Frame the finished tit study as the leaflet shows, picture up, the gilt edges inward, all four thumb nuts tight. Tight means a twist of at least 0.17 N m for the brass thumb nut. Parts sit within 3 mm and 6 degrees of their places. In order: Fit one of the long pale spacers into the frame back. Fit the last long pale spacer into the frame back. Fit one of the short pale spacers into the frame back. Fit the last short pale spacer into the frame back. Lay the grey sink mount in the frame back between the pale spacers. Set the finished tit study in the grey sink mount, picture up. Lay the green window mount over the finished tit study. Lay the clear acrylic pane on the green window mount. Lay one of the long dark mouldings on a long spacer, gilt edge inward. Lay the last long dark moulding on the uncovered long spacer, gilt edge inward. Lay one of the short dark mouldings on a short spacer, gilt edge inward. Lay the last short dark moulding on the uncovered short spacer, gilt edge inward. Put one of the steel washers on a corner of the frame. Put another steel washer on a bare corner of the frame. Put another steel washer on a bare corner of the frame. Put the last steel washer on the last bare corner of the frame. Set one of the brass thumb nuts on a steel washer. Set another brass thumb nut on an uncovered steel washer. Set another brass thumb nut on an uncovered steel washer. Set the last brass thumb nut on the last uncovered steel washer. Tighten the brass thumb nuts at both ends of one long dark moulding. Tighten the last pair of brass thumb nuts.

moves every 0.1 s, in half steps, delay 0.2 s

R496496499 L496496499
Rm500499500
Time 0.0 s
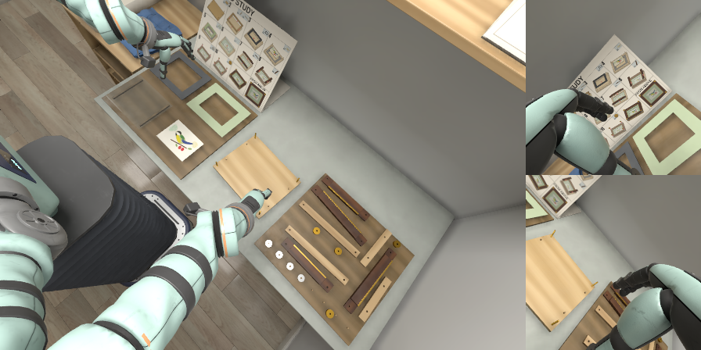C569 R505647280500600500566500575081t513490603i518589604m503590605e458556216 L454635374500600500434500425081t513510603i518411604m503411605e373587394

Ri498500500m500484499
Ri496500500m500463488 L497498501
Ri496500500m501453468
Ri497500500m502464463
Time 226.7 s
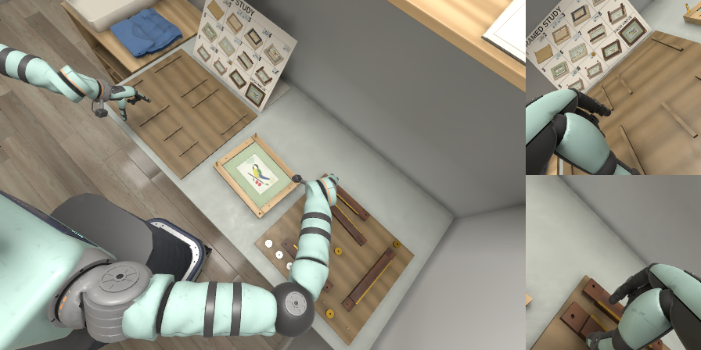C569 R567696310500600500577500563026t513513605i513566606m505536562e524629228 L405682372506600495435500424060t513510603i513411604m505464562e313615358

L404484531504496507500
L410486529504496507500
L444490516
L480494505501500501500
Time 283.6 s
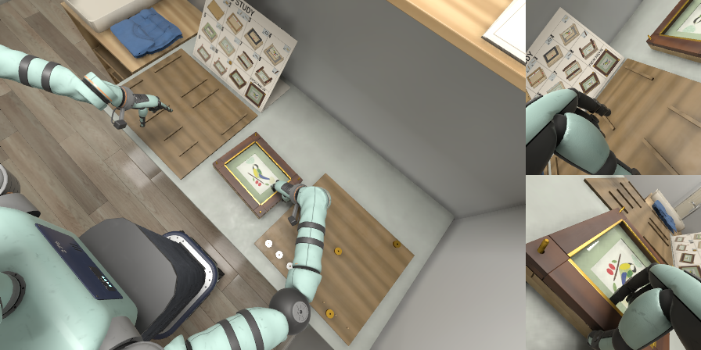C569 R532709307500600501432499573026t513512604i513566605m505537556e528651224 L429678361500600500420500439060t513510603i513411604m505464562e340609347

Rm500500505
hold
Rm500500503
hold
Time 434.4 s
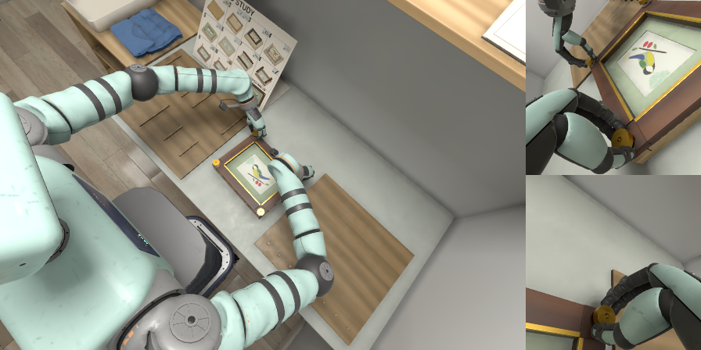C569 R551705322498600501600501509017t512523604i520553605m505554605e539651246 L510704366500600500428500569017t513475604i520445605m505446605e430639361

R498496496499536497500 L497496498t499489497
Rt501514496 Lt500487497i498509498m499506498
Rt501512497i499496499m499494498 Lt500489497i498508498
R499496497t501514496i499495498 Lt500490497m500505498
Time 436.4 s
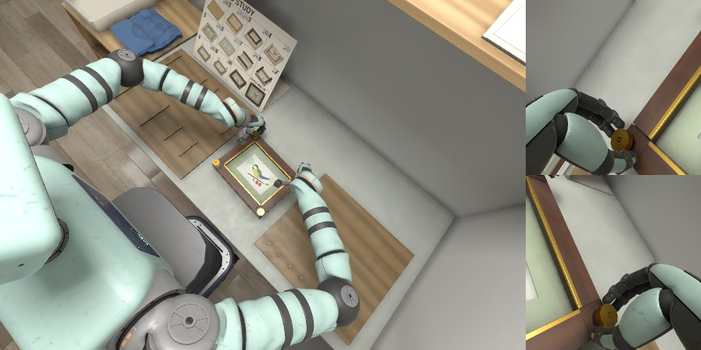C569 R550705322500600498512502599027t513519604i520559605m505560606e551636230 L510704365500600499429499429027t513480605i521441606m505441605e423635366

R504492501502420501500 L497498501502424501500
R499494502502416501500 L496498499501424503500
R496494502501410503500 L497498498501448503500
R496496499501406503500t500501500i500499500m500498500 L497498498502478501500t500498500i499504500m500502500
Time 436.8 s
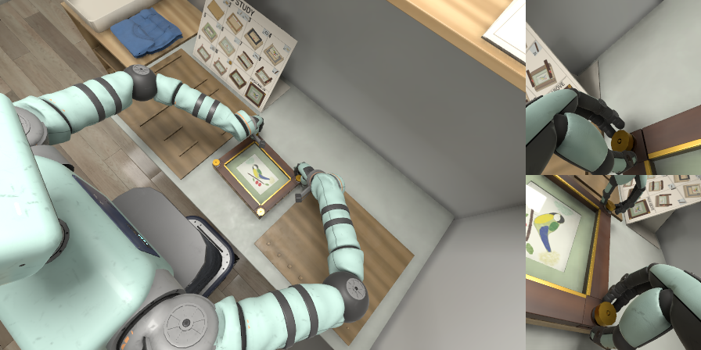C569 R551705322501600499452501588027t513520604i520559605m505560606e551634235 L511704365501600499475499403027t513480605i521441606m505441605e432640359

R494496501502428501500t500505500i500496500m500494500 L496498499502488501500t500494500i499507500m500505500
R494494501500460500500i500496500 L494498501499486502500i500507500m500505500
R496494499498484499500t500504500i500496500m500494499 L495496497500490500500t500495500i500506499m500505500e514496493
Rt500499500i500495500m500498499 Lt500497499i500504499m500501499
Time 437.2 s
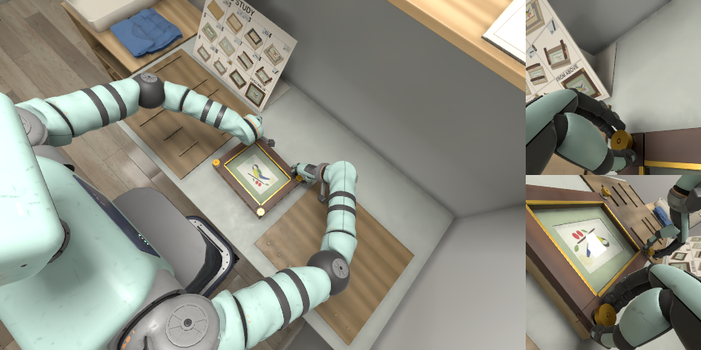C569 R550705322500600500419500558020t513523605i520556605m505555606e546639246 L511704366500600499486499401019t513477605i520445606m505445606e435641356

Rt500504499i500498500m500497499 L497496498t501491497i499507498m500504498
Rt501511497i499496499m500495498 Lt501485495i498510497m500507497
R499496497500502500500t501512497 L497496498499502502500t501484495i498511496
R499498497500532500500i499496498m500495498 L497496501499532502500t501484495i498512496m499508497
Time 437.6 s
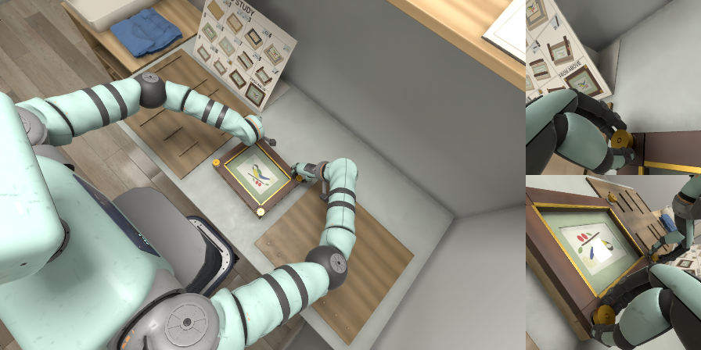C569 R550705322500600500418500558018t513524604i520555606m505554605e546639246 L510705365500600500487500401017t513475604i521446606m506446605e436640356

R498498499501568498500t501511497i499494498m500494498 L497496501500570500500
R499496497499586497500t501511497m500494498e528474439 L496496499501592498500t502484495
R499496497499592497500t501513496i499493498m500493497 L496496499500598500500e446474541
R498498499501588498500t502514496i499492498m500492497 L497496501498594499500
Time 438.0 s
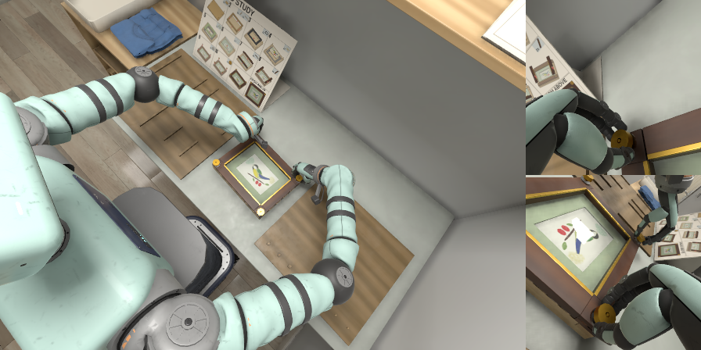C569 R551705322501600499449501586017t513525604i520555605m505554605e550636237 L511705365499600500446500416016t513475604i521447606m504447605e428639362

R497498498502580501500i499491498e510468488 L497496501498586499500
R495496497503574502500t501515496e501508484 L496496499498580499500
R497496498502570501500 L497496498498576499500e498460513
R497496498501568498500 L497496498500574500500
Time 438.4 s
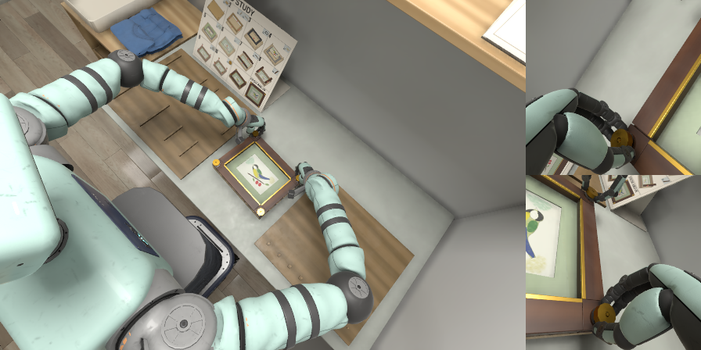C569 R551705322500600499515501599016t512525604i521555605m505554605e552630232 L510705365499600500404499473016t514475604i521447606m504447605e421632368

R498496499501568498500 L497496501500572500500
R498496499501570498500 L499494502500570500500e499544487
R498496499501570498500t503515495 L497496501500574500500
R497498501500578500500 L497496501498584499500
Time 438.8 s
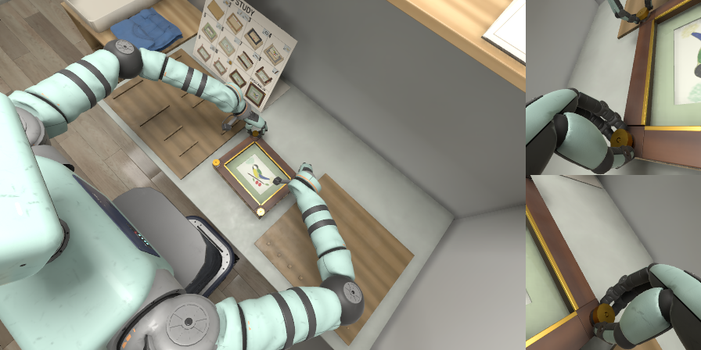C569 R551705322500600500562500579016t512525604i521554605m505553605e550637232 L510705366498600501404498527016t514475604i521447606m504447605e421631368

R498498499500586500500 L497496498497586498500
R498496499498590499500 L497496498497556498500t499485495m501507497
R498496499498592499500e461528570
R497496501498592499500
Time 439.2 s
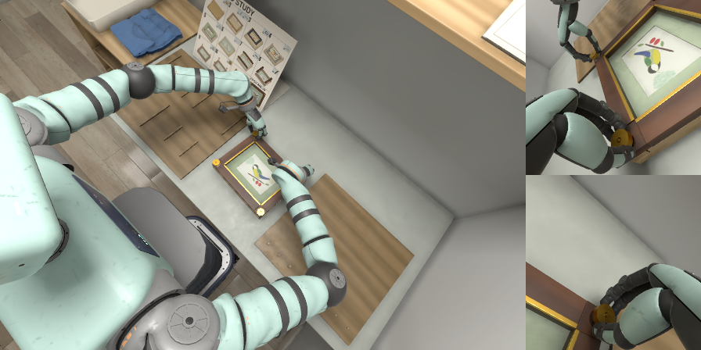C569 R551705322499600500594501534016t512524604i521553605m505552605e544646241 L510705366500600499427501568016t514475604i521447606m504447605e429640361

R497496501498586499500t504517495
R498496499498552499500
R498496499498518499500
hold
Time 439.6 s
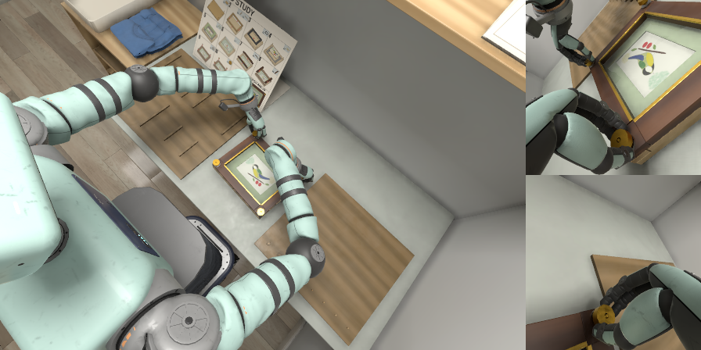C569 R551705322499600500598501478017t512524604i521553605m505552605e537650253 L510705366500600499427500569016t513475604i521447606m505446605e430639360

hold
R498496499500498500500t503513496i499495498m500496498 L498496496503498499500t500488497i498509498m500506498
R498496499500494500500t501504499i499498499m500499499 L499496497503496499500t500496499i499503499m500502499
R498498499499488502500t500499500i500501500m500501500 L498496499500490500500t500501500i500499500m500499500
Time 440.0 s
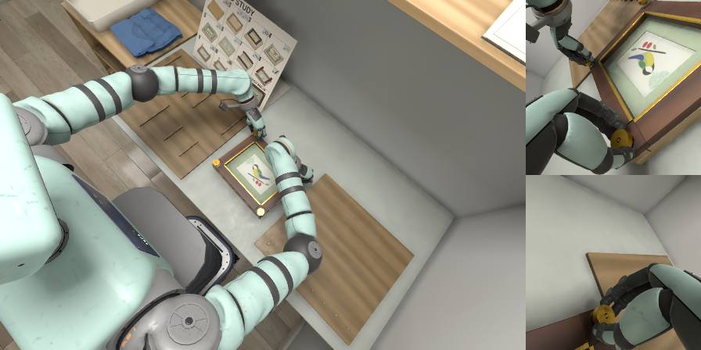C569 R551705322500600500597500477017t512524604i521553605m505552605e536650254 L510705366500600500427500568016t513475604i521447606m505446605e429639361

R498498499499480502500t500499500i500501500m500501500 L498496499500480500500i500498500m500498500
R498496499500450500500t500498500i500502500m500502500 L498496499502452501500t500501500i500498500m500498500
R498496499500420500500t500498500i500502500m500502500e540476447 L497496501500426500500t500502500i500498500m500498500
R497498498500414500500t500496500i500503500m500504500 L497496498498420499500t500503500i500497500m500497500
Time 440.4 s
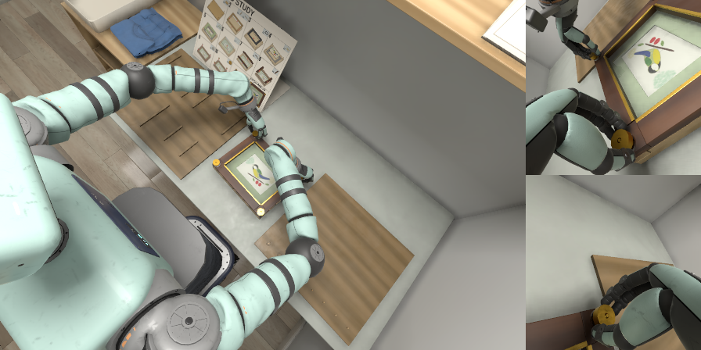C569 R551705322500600500600500497021t512521605i521555605m505554605e539649249 L511705366499600501415498552020t513477604i522444606m505444605e425638364

R498498496500416500500i500503500 L498496496500424500500
R498496496501416503500t500499500m500503500 L497496493500426500500i500497500e501470510
R499496497501414503500 L499496494498422499500i499498499
R498498499501412503500 L499498497499418497500i499499499
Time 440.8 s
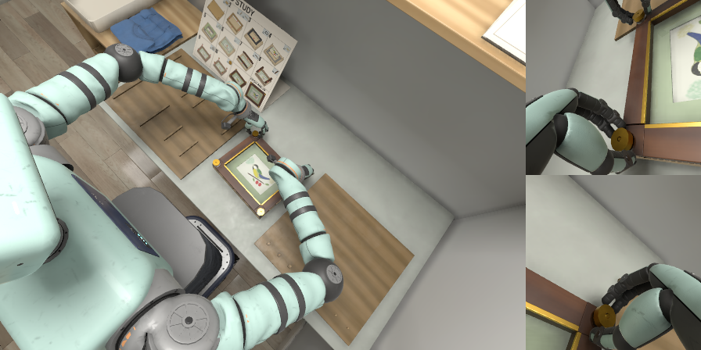C569 R550705322501600499582500558028t512518605i521558605m505558605e547643237 L510705365498600500400498497026t512480604i522441606m505441605e421629369

R498498499501408503500e522452474 L499496502501412498500
R498496499501408503500t500501500 L499496502503414499500i499500500
R498494499502418501500 L499496502503422499500
R501494498502426501500e508454520 L500496500502430501500
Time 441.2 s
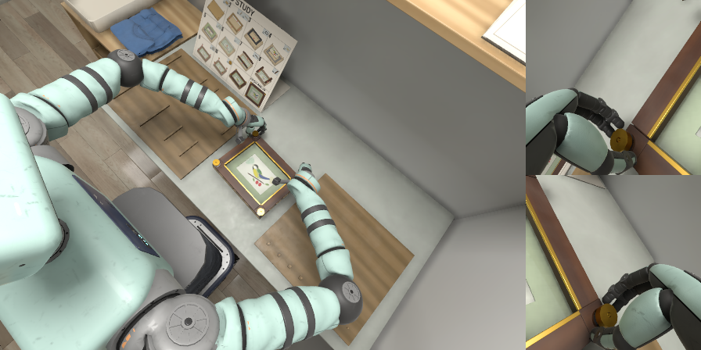C569 R550705322500600498520501598027t512519605i520559605m505559605e551633232 L510704365500600499426499433027t512480604i520440605m505441605e423635366

R503494499502428501500 L498498499502432501500i500501500
R502494501502428501500 L496498499502432501500
R497496501501426503500 L496498499501438503500
R496496499501416503500 L497498498501462503500
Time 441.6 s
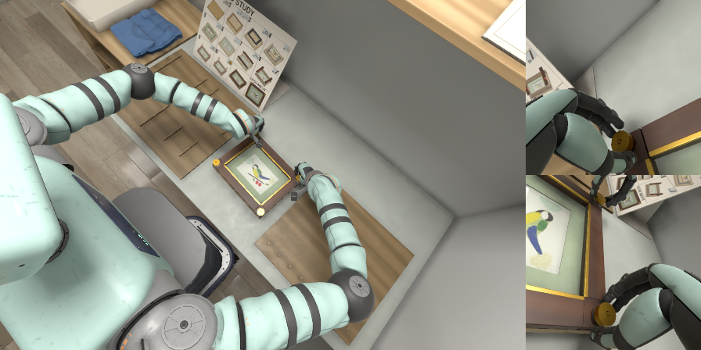C569 R551705322501600499473501596027t512520605i520559605m505559605e552630234 L511704366500600499462500407026t512480604i520441605m505441605e430640360

R496496499502414501500t500504500i499497500m500497500 L497498498502484501500t500497500i500503500m500503500
R494494501500440500500t500505500i499495500m500495500 L496498499500490500500t500495500i500505500m500505500
R494496501500470500500t500505500i500495500 L494498501500488500500
Rt500505500i500495500m501500500 L496498499500490500500t500496500i500505500m500505500
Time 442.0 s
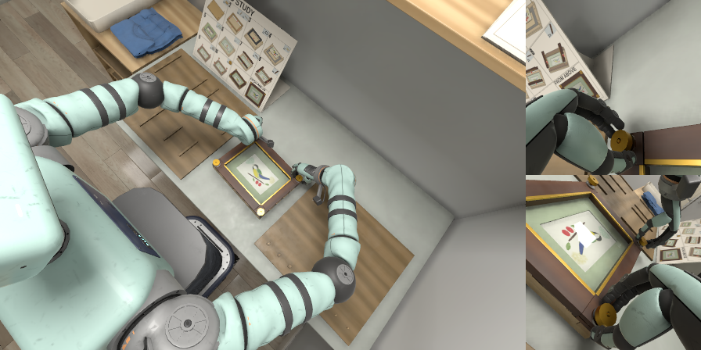C569 R551705322500600500426500567022t512522605i520557605m505557605e547637243 L511704365500600500481500402022t513478604i520443605m505444605e434642356

Rt500502500i500499500m500499500 Lt500498500i500501500m500501500
Rt501508498i499498499m500496499 Lt501492498i499503499m500503498
Rt501513496i499495498m499492497 Lt501486496i499506498m500506497
R498496499498498499500t501513496i499494498 Lt501484495i499508498m500508497
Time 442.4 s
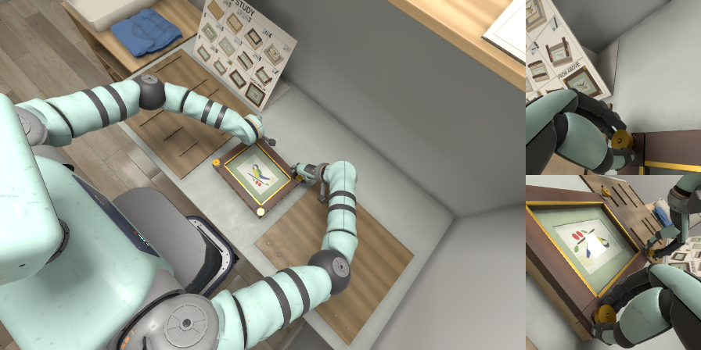C569 R551705322500600500423499564018t513524605i520554605m506556605e547638244 L511704365500600500485500401018t513476605i520445605m505445605e435642356

Rt501514496i499493498m499492497 Li499507498m500508497
R497496501501524498500 L497496501500526500500t501485495i499508498m500509497
R500496500501560498500i499493498m500491497 L497496501500564500500e462484535
R500496500498582499500t501514495i499493498m500492497 L497496501500588500500t501484495
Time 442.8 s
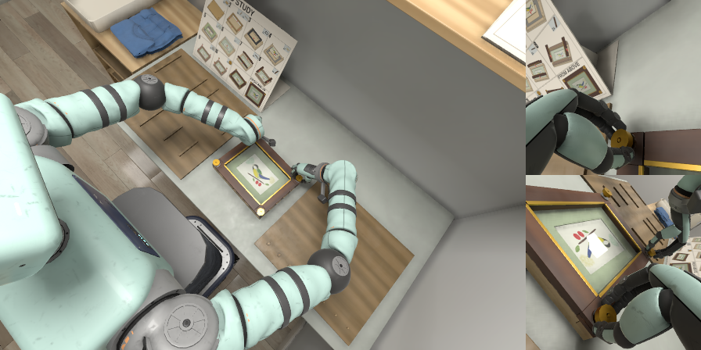C569 R551705322500600500432500573017t513525605i520554605m505555605e547637243 L511705365500600500471500404017t513475604i520447605m506446605e433642357

R500498500498590499500t501516495i499492498m500491497 L497498501500596500500
R501498498501586498500 L497498501500592500500e455472535
R499496497502576501500t500516495 L497496501498586499500
R497498498502570501500e500510486 L497498501498580499500
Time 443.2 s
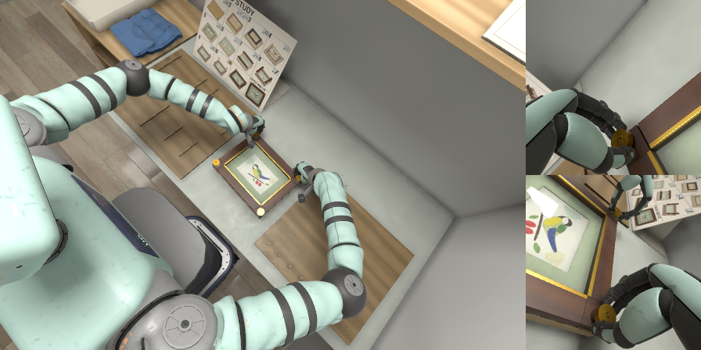C569 R551705322501600499488501599017t514525604i520554605m505555605e552629235 L510705365499600501417499444017t514475604i521446605m506445605e423636365

R498498499502570501500 L497498498498576499500
R501496498501570498500 L497496498500574500500e512460508
R501496498501570498500 L497496501500574500500
R501496498501570498500 L499496502500574500500
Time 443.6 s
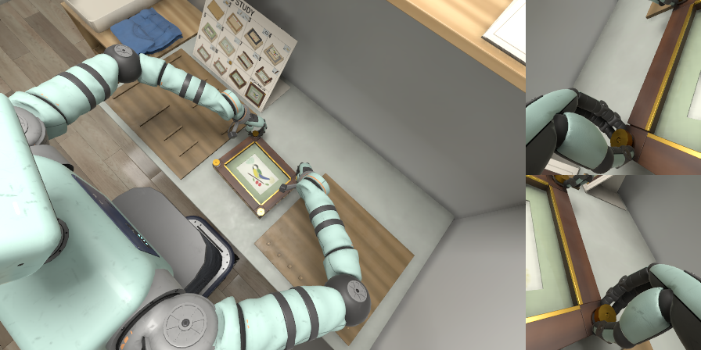C569 R550705322500600499533501594017t513525604i520553605m505555605e551633232 L510705365499600501400499491016t514475604i521446605m506445605e421629369

R500496500501570498500 L499496502498574499500
R500496500500578500500 L497496501498582499500
R498496499500586500500 L498496499498588499500t498485495
R499496497498588499500 L498496496498560499500
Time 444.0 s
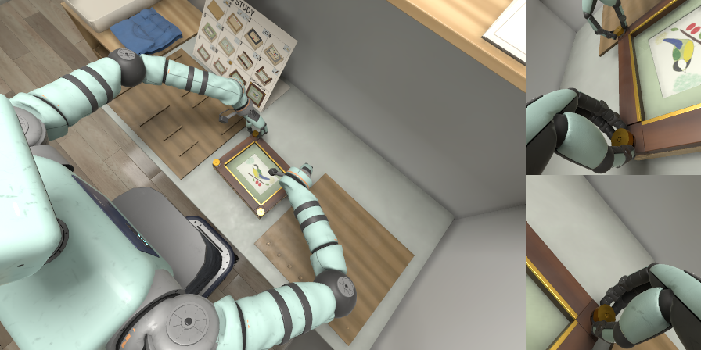C569 R551705322499600500578501563017t514525605i521553605m505554605e548641236 L510705366499600501412499547016t515475604i521446606m506445605e424636365

R499496497498588499500 L498496496498524499500
R498496499499588497500
R498496499499584497500
R499496497498554499500
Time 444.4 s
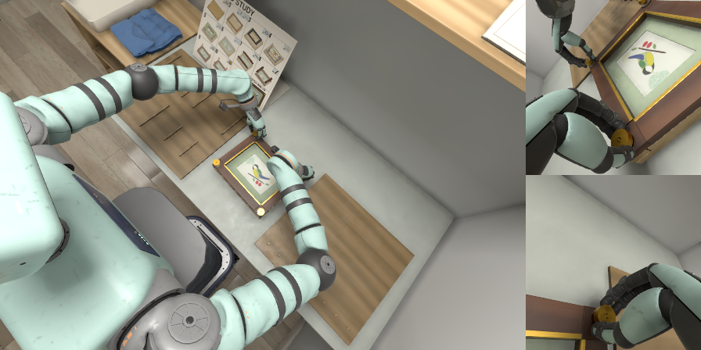C569 R551705322499600500600501501017t513524605i520553605m505554605e540648248 L510705366500600500428500569016t514475604i521446606m506445605e430639361

R499496497498520499500
hold
hold
hold
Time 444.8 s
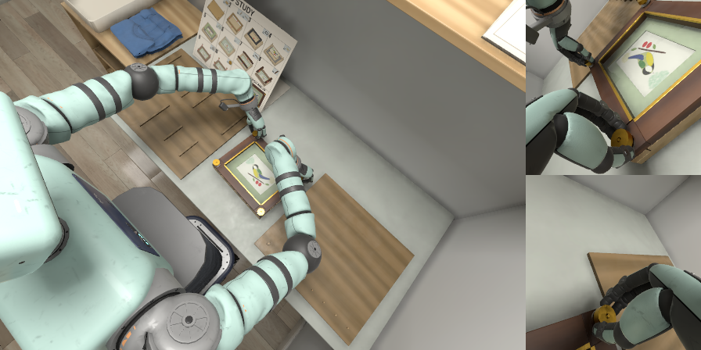C569 R551705322499600500597501477017t512524605i520553605m505554605e536650254 L510705366500600500428500569016t514475604i521446606m506445605e430639361

hold
hold
L499496497
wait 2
R498496496t500509497i499496499m500495498 L499496497501498498500t499492498i499504499m499505498
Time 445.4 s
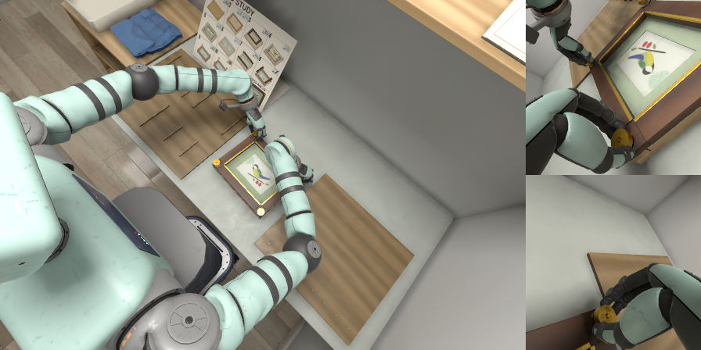C569 R551705322500600500597500477017t512524605i520553605m505554605e536650254 L510705366500600500428500569016t514475604i521446605m506445605e430639361

R498496496500496500500t500501500i500499500m500499500 L501496496501496498500t500499500i500501500m500501500
R498496496500490500500t500499500i500501500m500501500e509492494 L499496497502490501500t500501500i500499500m500499500
R498496496500478500500t500499500i500502500m500502500 L498496496502480501500t500501500i500498500m500498500
R499498497502448501500t500498500i500502500m500502500 L498496499500452500500t500501500i500497500m500497500
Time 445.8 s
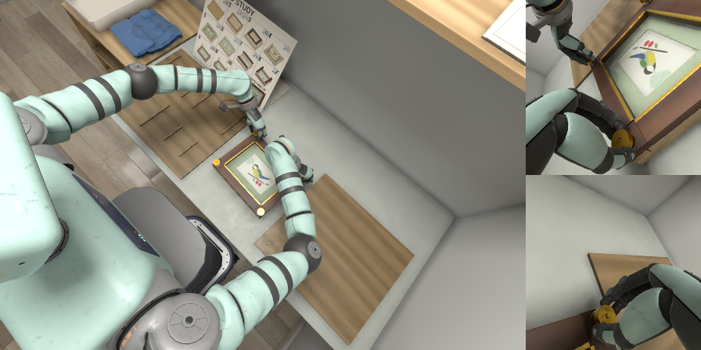C569 R551705322500600499598500482020t513523605i521554606m505556606e537650253 L511705366500600501423499564020t514477605i521445606m506444606e429638362

R499498497502418501500t500498500i500502500m500503500 L498496499500426500500t500502500i500497500m500497500
R498496496500412500500t499496500i500503500m500503500e540472440 L498496496500422500500t500503500i500497500m500497500
R498496496500418500500 L498496496499428497500t500502500
R498496499502420501500t500498500i500502500 L498496496498432499500i500498500
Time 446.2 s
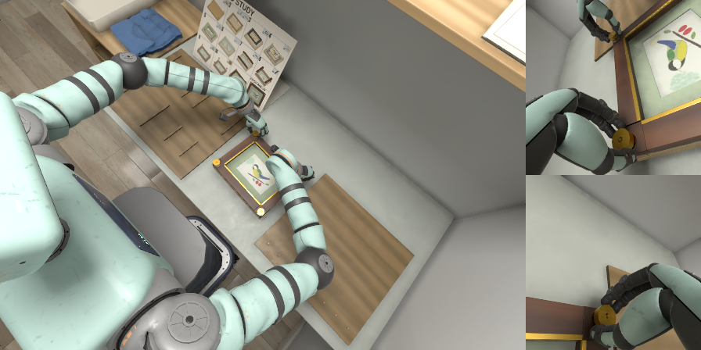C569 R550705322500600499593500538026t513519605i521557606m505559606e544646243 L511705366499600501402499518026t513480605i521442606m506441606e422632368

R498498499502418501500 L496498495497430501500i499499500e500498500
R498498499501416503500t500501500 L498498496500426500500t499500500
R498496499501408503500i499501500 L500496500501418498500
R498494499502408501500 L500496500501412498500
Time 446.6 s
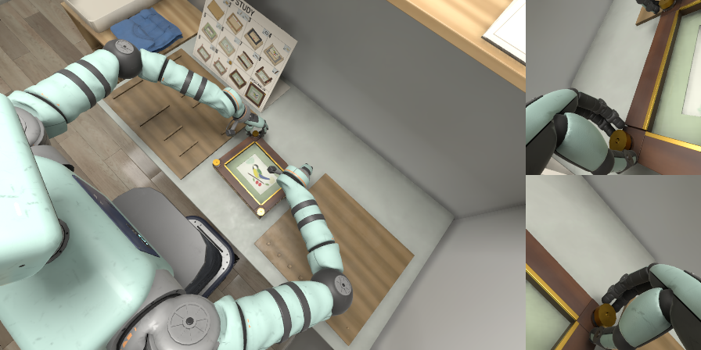C569 R550705322500600499560501580028t513518605i521558606m505559606e549639233 L510705365499600500404499473027t513480605i520441606m506440606e422629368

R500494500502442501500e512462500 L500496500503410499500
L499496502502410501500
R500496500502498501500 L497498501502410501500
R498496499502498501500t500504500i500496500m500496500 L497498498502416501500t500496500i500504500m500504500e557518456
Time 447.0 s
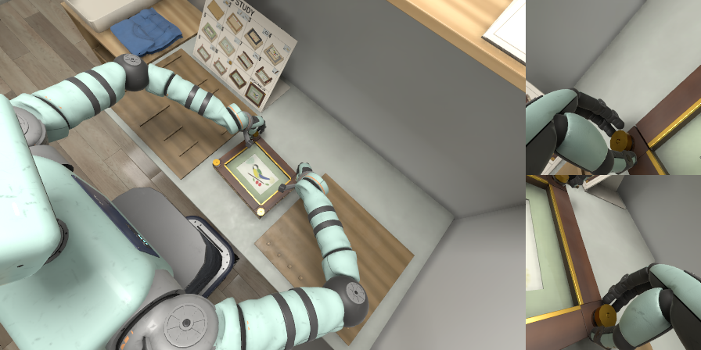C569 R551705322500600499521501598028t512519605i520559606m505559606e552632232 L511704365500600499441499419027t513480605i520441606m506440606e427636363

R497496498500492500500t500506500i500494500m500494500 L497496498502440501500t500494500i500506500m500506500
R497496498500486500500t500506500i500494500m500494500 L497496498501468503500i500506500
Rt500506500i500499500 L496498499501486503500t500500499i500506500
Rt501505499i500497499m500497499 Lt501494498i499503499m499504498
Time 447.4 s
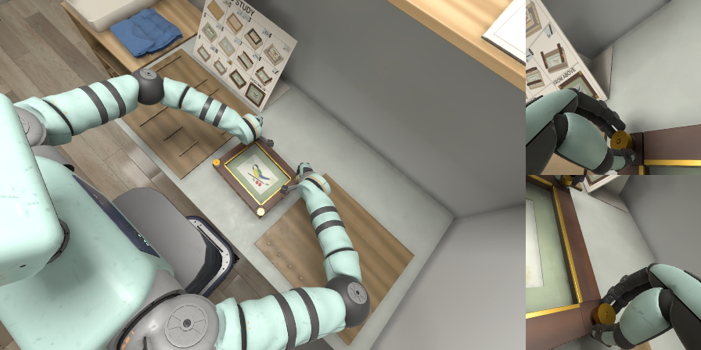C569 R551705322500600500515500599020t512523605i520556606m505556606e552631232 L511704365500600499482499402020t512477605i520445606m506444606e436639357

Rt501511497i499494498m500494497 Lt501487496i499505498m499506497
Rt501516494i499490497m500492496 Lt502482495i499507497m499508496
Rt501516494m500491496
Lt501487496i499506498m500507497
Lt500490497i499505498m500506498
hold
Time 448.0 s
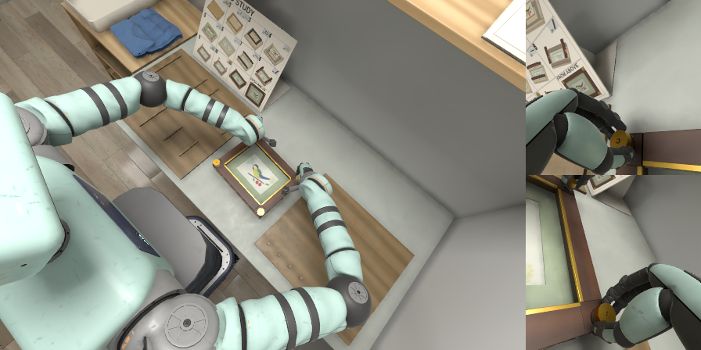C569 R551705322500600500514500599017t513525604i521555605m505555605e552631231 L511705365499600500484500401017t513475604i520446605m505445605e436639356

hold
R493496500500536500500 L494496501500540500500i499505499
R494496501500574500500 L494498501500580500500
R494496501501588498500 L494498501501594498500t500488497e444478545
R497496501499590497500 L494496501499596497500t499487496i499507498
R497496501499590497500 L494496501498598499500t499485496m500507498
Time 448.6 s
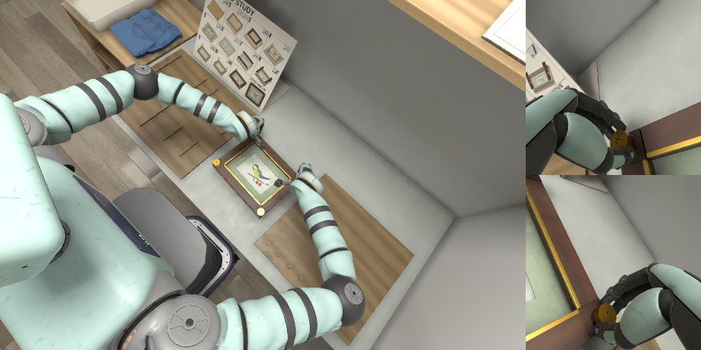C569 R550705322499600500554501584016t511526604i521554605m505555605e550638232 L511705365499600501441500419017t514476604i520446605m505445605e428636363

R497496501501588498500t505515495e472532553 L496498502498596499500t499485495i499508498m500508497
R498496499501580498500 L497498501498586499500
R498496499498570499500 L497496501498574499500e510456507
R498496499498558499500 L498496503500568500500
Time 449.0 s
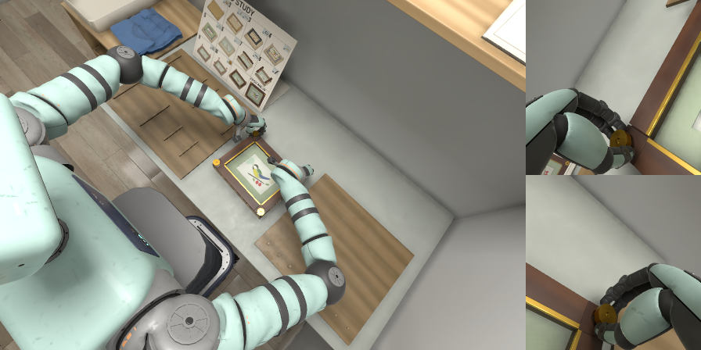C569 R550705322499600500596501529016t511525604i521554605m505555605e544645241 L510705365499600500402499482016t513475604i521446605m505445605e421630368

R498494499499534497500 L501496503501568498500e502524494
L499496502501568498500e493566486
L498496503498574499500
L499496502498584499500
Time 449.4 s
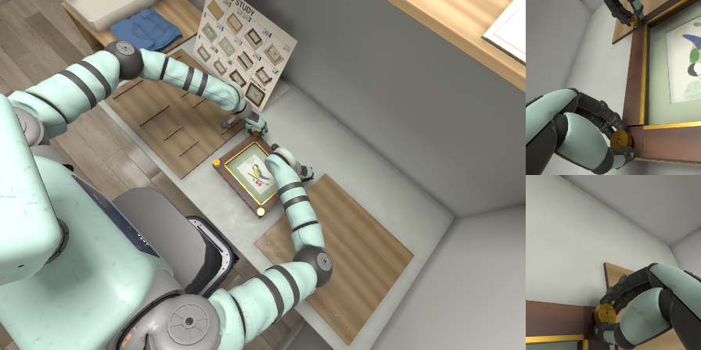C569 R550705322500600500600500508016t511525604i521554605m505554605e541648247 L510705365499600501404499527017t514475604i521447605m505445605e422632368

R498496499 L498496499498576499500
Rt506515495 L498496496498540499500
hold
L498496499t498487497i498506498m500506498
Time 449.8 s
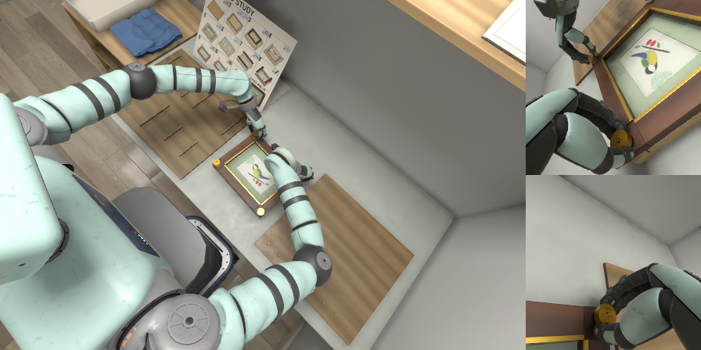C569 R550705322500600500600500508016t511525604i521554605m505554605e541648247 L510705365500600500427500569016t513475604i521447605m505445605e429639361

L498496499t498490497i498505498m500505498
hold
Lt499487496m500506498
Lt500486495i499506498
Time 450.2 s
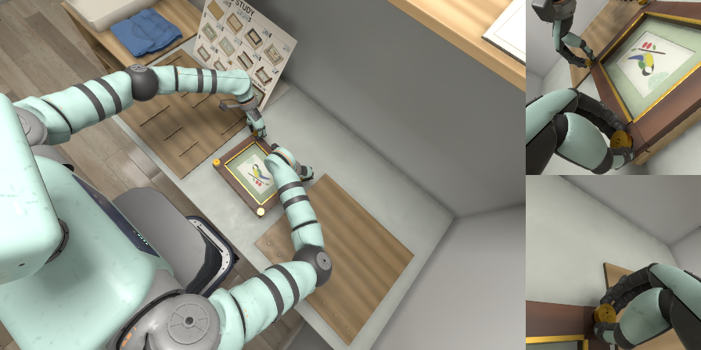C569 R550705322500600500600500508016t512525604i521554605m505554605e541648247 L510705365500600500427500569017t513475604i520447605m505445605e430639361

R500494500 Lt500484495i499507498m500507497
hold
Lm500508497
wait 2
Rt507516495i497492497 L500496500t500491498i499504499m500504499
L501496498501496498500t500499500i500501500m500501500
L501496498501488498500t500501500i500499500m500499500
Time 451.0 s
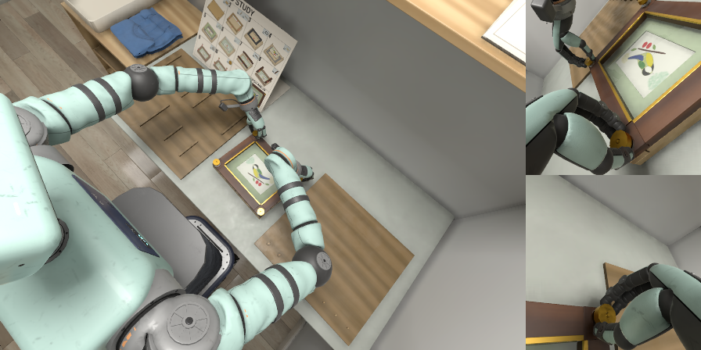C569 R550705322500600500600500508017t512525604i521554605m505554605e541648247 L510705366500600500427500569017t513475604i520447605m506445605e430639361

L500496500500478500500t500501500i500498500m500498500
L499496502502452501500t500501500i500497500m500497500
L497498501502424501500t500501500i500497500m500497500e461466534
L497496498501418498500t499502500
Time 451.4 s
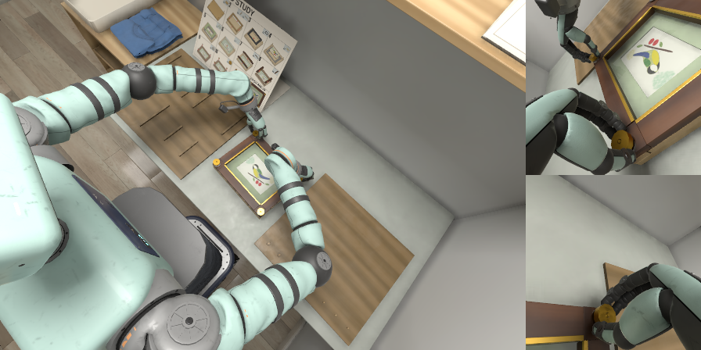C569 R551705322500600500600500508017t513525604i520554605m505554605e541648247 L511705366499600501415499552022t513478605i520444605m506443605e425638364

L495496497499424497500
L496498492498426499500t500501500i500499500e497480508
L497498493497424501500i500499500e488532497
L500496500498420499500t500501500i500499500
